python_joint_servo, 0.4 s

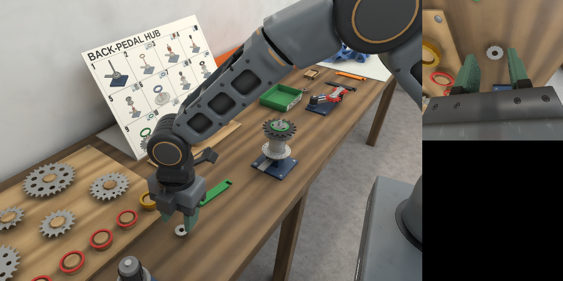R joints -21 40 97 1 43 -69, 514 172 47, 0 1 -100, -100 1 0, 42. Torso joints 512. Camera 256 519 548, 38 -71 -59, -89 -46 -2
arm.servo_j([-0.360, 0.693, 1.689, 0.009, 0.758, -1.212])
arm.gripper.move(0.042)
torso.move(0.512)

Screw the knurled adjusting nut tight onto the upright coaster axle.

arm.servo_j([-0.366, 0.745, 1.694, 0.010, 0.700, -1.206])
